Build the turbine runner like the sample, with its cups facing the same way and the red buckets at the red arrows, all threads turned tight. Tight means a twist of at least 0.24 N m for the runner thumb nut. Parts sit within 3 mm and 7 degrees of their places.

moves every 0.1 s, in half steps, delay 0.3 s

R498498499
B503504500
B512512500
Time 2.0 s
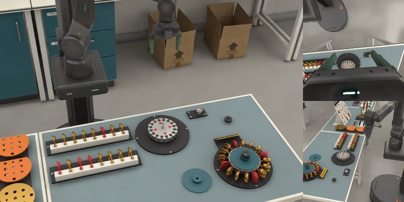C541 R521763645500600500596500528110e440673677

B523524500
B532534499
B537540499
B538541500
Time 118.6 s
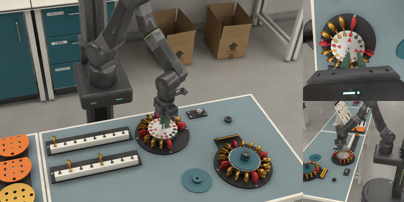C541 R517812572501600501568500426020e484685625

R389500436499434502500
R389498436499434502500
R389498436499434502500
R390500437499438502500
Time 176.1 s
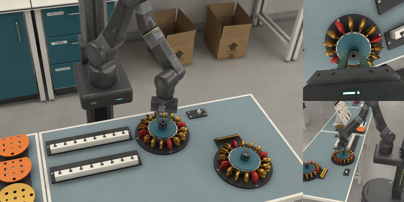C541 R521814581500600500405500530033e488685631

R497500501500614500500
R497500501500614500500
R497500501500614500500
R497500501500616500500
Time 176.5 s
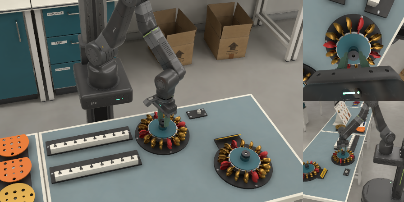C541 R521814581500600500459500591033e488685630

R497500501500616500500
R497500501500614500500
R497500501500614500500
R497500501500614500500
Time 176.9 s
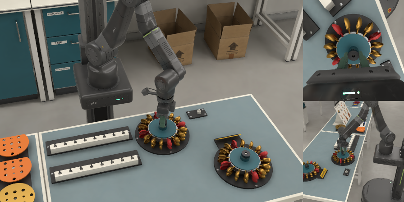C541 R521814580500600500541500591033e488685630

R497500501500614500500
R497498501500614500500
R497498501500614500500
R497498501500614500500
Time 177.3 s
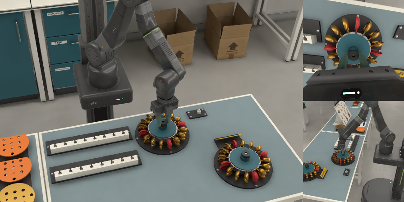C541 R521814580500600500595500530033e488685630

R497498501500614500500
R497498501500614500500
R497498501500616500500
R497498501500616500500
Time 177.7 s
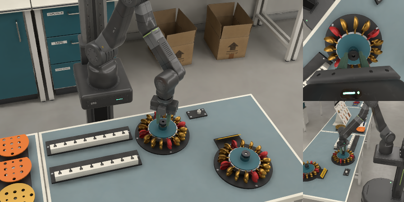C541 R521814580500600500586500449033e488685630

R497498501500614500500
R499498502500614500500
R499498502500610500500
R499498502500590500500
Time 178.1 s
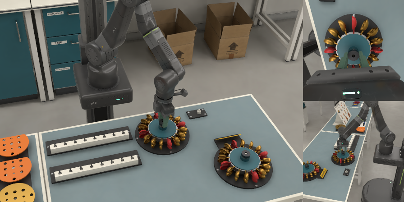C541 R521815580500600500519500402033e488685630

R497498501500564500500
R497498501500534500500
hold
hold
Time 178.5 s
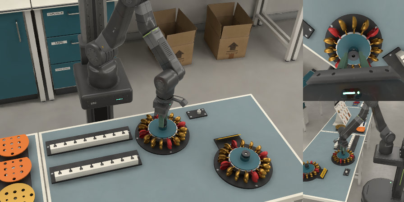C541 R521815581500600500459500409033e488685630

R497498501500500500511
hold
hold
hold
R499498502500496500500
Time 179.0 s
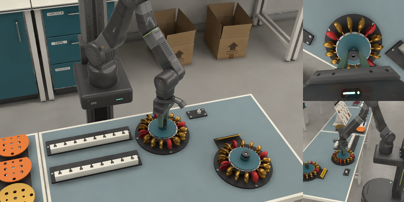C541 R521815581500600500450500413033e488685630

R499500502500478500500
R497500501500454500500
R497498501500424500500
R497498501500400500500
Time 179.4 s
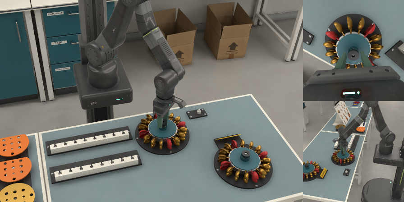C541 R521814581500600500453500412044e488685630

R499498502500388500500
R499500502500386500500
R500500500500386500500
R498498499500386500500
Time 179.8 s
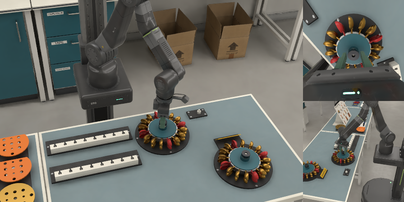C541 R521814581500600500511500401044e488685630

R497498501500386500500
R497498501500386500500
R497498501500386500500
R497498501500386500500
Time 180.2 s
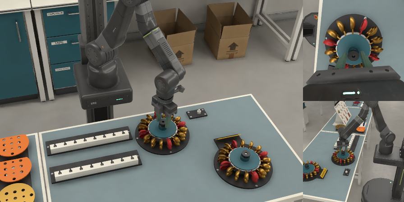C541 R521814580500600500582500442044e488685630

R499500502500386500500
R499500502500384500500
R499498502500384500500
R497498501500386500500
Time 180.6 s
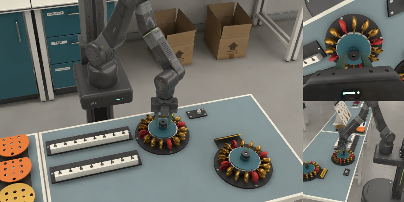C541 R521814580500600500597500523044e488685630

R497498501500386500500
R497498501500386500500
R497498501500386500500
R499500502500386500500
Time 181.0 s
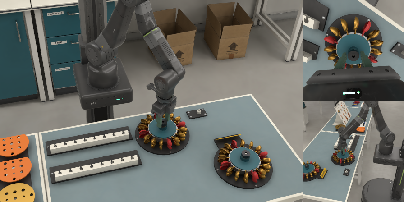C541 R521815581500600500547500588044e488685630

R499500502500386500500
R499498502500386500500
R497498501500386500500
R497498501498386499500
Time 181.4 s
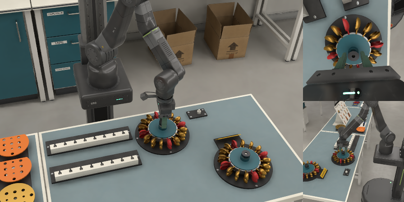C541 R521815581500600500466500594044e488685630

R498500499498386499500
R497498501500390500500
R497498501500410500500
R499498502500436500500
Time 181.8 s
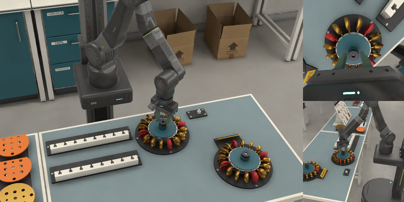C541 R521814581500600500407500537044e488685630

R499500502500466500500
hold
R497498501
hold
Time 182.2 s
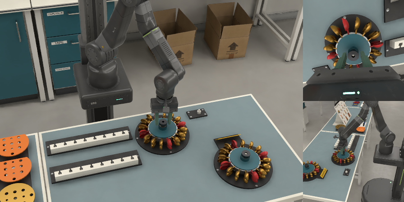C541 R521814581500600500402500479044e488685630

R497498501500500500460
R497500501500500500460
R499500502500500500460
R499498502500500500463
R497498501
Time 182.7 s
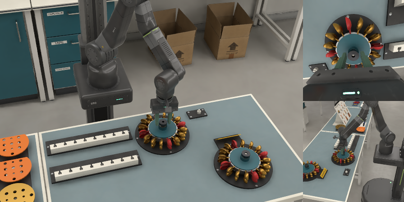C541 R521814581500600500403500477044e488685630

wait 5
R497498501500522500500
R497498501500548500500
R497498501500578500500
R497498501500600500500
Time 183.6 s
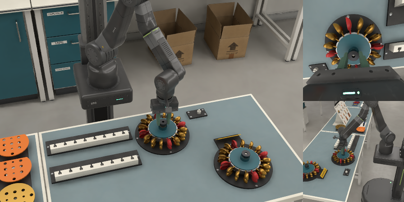C541 R521815580500600500402500479033e488685630

R497498501500612500500
R497498501500614500500
R497498501500614500500
R497498501500616500500
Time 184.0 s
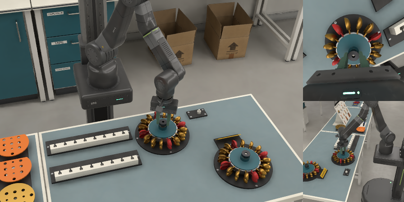C541 R521815580500600500408500539033e488685630

R497498501500616500500
R497498501500614500500
R497498501500614500500
R497498501500614500500
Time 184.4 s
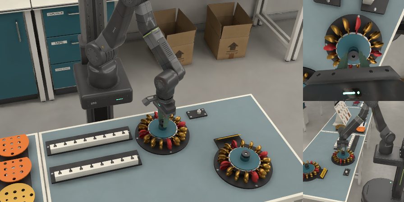C541 R521815581500600500469500595033e488685630

R497498501500614500500
R497498501500614500500
R497498501500616500500
R497498501500616500500
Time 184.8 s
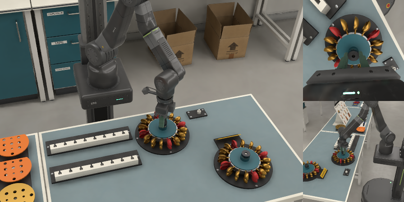C541 R521815581500600500550500587033e488685630

R497498501500614500500
R497498501500614500500
R497498501500614500500
R497498501500614500500
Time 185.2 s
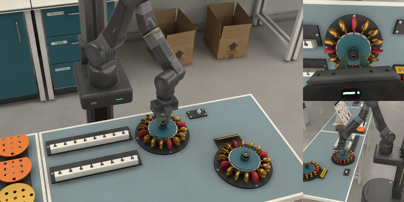C541 R521815581500600500598500520033e488685630

R497498501500614500500
R497498501500616500500
R497498501500616500500
R497498501500614500500
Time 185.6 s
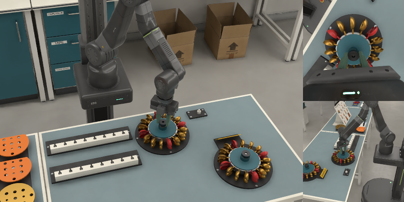C541 R521815581500600500580500440033e489685630

R497498501500614500500
R497498501500610500500
R497498501500590500500
R497498501500564500500
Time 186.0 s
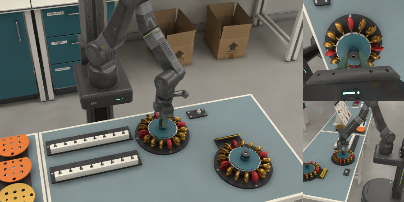C541 R521815581500600500509500400033e489685630

R497498501500534500500
R497498501500512500500
hold
hold
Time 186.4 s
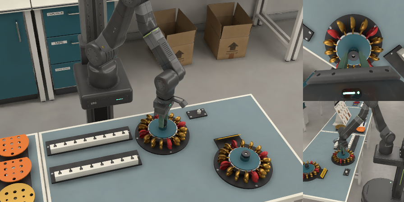C541 R521815580500600500455500411033e489685630

R497498501500500500511
hold
hold
hold
R497498501500488500500
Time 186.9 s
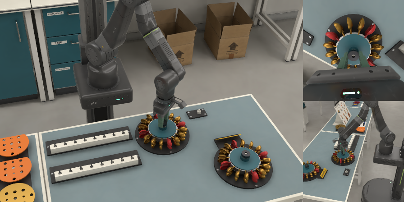C541 R521815580500600500450500413034e489685630

R497498501500466500500
R499500502500438500500
R499500502500410500500
R499498502500392500500
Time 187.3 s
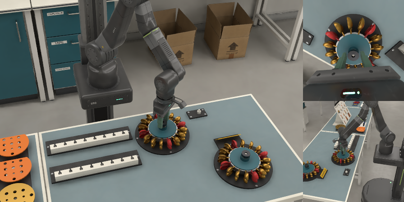C541 R521815580500600500453500412044e489685630

R497498501500386500500
R497498501501384498500
R497500501501384498500
R497498501500384500500
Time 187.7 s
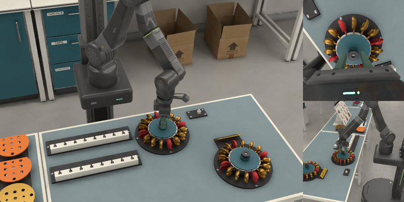C541 R521815581500600500522500402044e489685630

R499498502500386500500
R499498502500386500500
R497500501500384500500
R497500501500384500500
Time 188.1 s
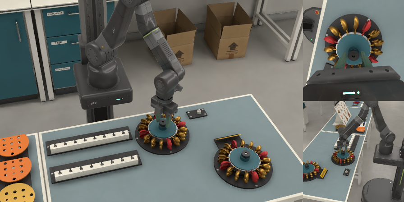C541 R521815581500600500588500453044e489685630

R497498501500386500500
R499498502500386500500
R499498502500384500500
R497498501500384500500
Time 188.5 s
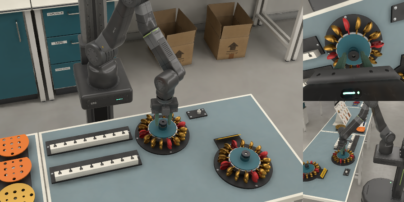C541 R521815581500600500594500535044e489685630

R497498501500386500500
R497500501500386500500
R499500502500384500500
R497498501500384500500
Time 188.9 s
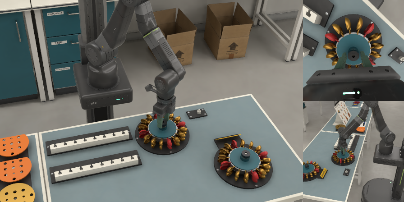C541 R521815581500600500536500593044e489685630

R497498501500386500500
R497498501500386500500
R499498502500386500500
R499498502501384498500
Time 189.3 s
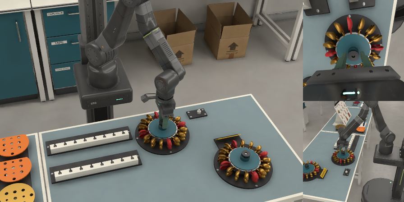C541 R521815581500600500454500589044e489685630

R498500499501384498500
R498500499500398500500
R497498501498422499500
R499498502498452499500
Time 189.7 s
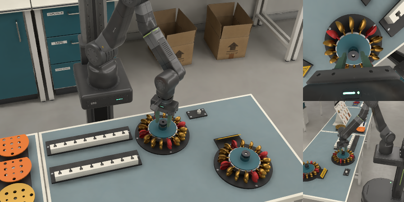C541 R521815581500600500403500524044e489685630

R497498501500480500500
hold
hold
hold
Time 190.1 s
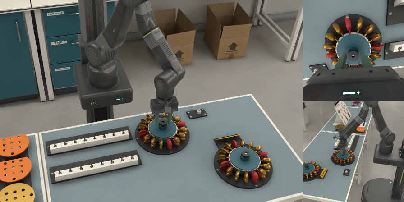C541 R521815580500600500403500475044e489685630

R499498502500500500460
R499498502500500500460
R499500502500500500460
R497500501
hold
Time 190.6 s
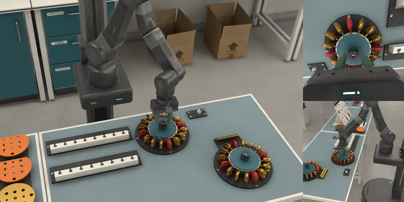C541 R521815580500600500403500474044e489685630

hold
hold
hold
R497498501500500500467
hold
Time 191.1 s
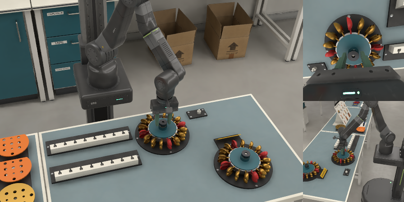C541 R521815580500600500403500474044e489685630

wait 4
R497498501500522500500
R497498501500548500500
R497498501500578500500
R497498501500602500500
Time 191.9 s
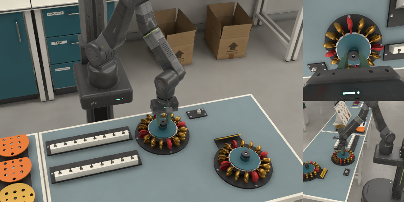C541 R521815580500600500402500480033e489685630

R497498501500614500500
R497498501500616500500
R497498501500614500500
R497498501500614500500
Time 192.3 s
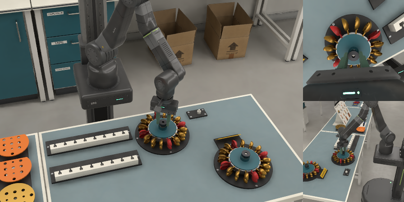C541 R521815580500600500412500547033e489685630

R497498501500616500500
R497498501500616500500
R497498501500614500500
R497498501500614500500
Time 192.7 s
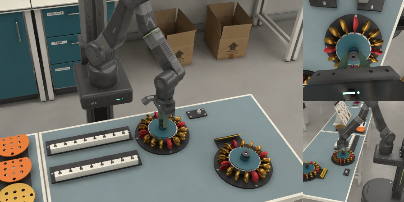C541 R521815581500600500477500597033e489685630

R497498501500616500500
R497498501500616500500
R497498501500616500500
R497498501500616500500
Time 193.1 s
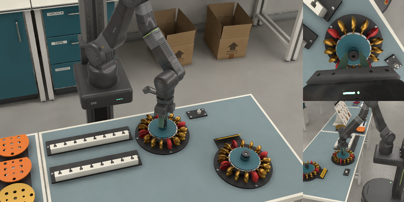C541 R521815581500600500557500582033e489685630

R497498501500614500500
R497498501500614500500
R497498501500616500500
R497498501500616500500
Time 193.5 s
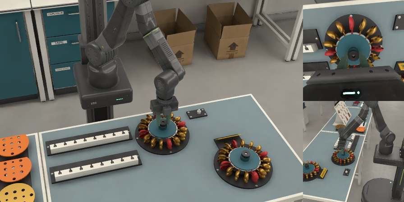C541 R521815581500600500599500511033e489685630

R497498501500616500500
R497498501500614500500
R497498501500614500500
R497498501500616500500
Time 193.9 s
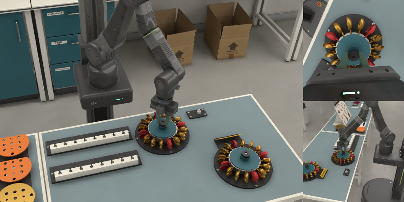C541 R521815581500600500574500432033e489685630

R497498501500616500500
R497498501500612500500
R497498501500590500500
R497498501500564500500
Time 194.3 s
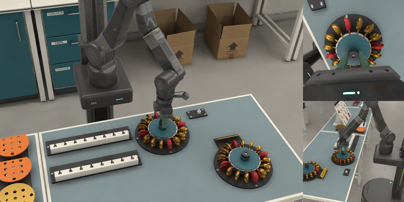C541 R521815581500600500498500400033e489685630

R497498501500534500500
R497498501500512500500
hold
hold
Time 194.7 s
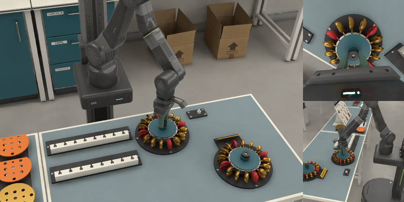C541 R521815580500600500451500413033e489685630

R497498501500500500511
hold
hold
hold
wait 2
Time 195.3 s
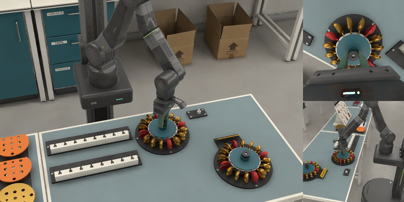C541 R521815580500600500450500413034e489685630

R497498501500488500500
R497498501500466500500
R497498501500438500500
R499500502500410500500
R499500502501392498500
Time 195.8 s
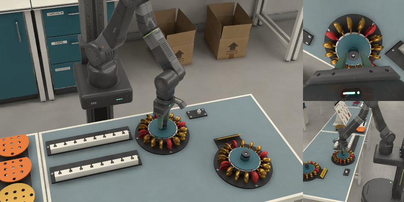C541 R521815580500600500456500410044e489685630

R499498502501386498500
R497498501500384500500
R497498501500384500500
R497500501500386500500
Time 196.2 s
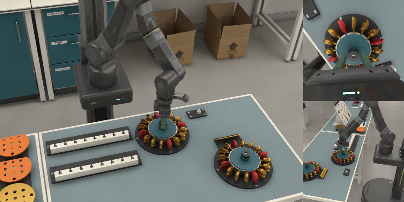C541 R521815580500600500522500402044e489685630

R497498501500386500500
R499498502500384500500
R499498502500384500500
R497500501500386500500
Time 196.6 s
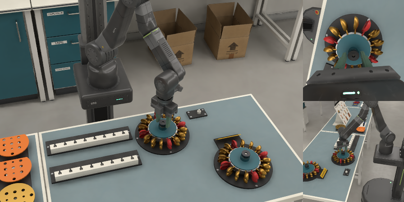C541 R521815580500600500588500452044e489685630

R497500501500386500500
R497498501500384500500
R499498502500384500500
R499498502500386500500
